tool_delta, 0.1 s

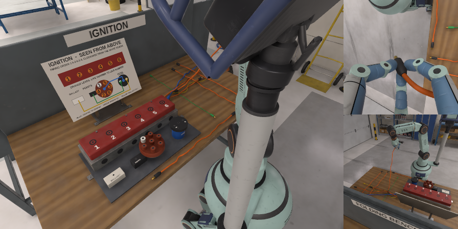R 302 359 772, 31 87 -39, -11 43 89, 12, tips 0 -15 146, 12 8 147, -9 7 146. Base. Camera 1621, 0 69 72, 100 -1 0

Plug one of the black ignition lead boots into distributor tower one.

R507475457484500505488t500514493i482488489m517490489 B500500500
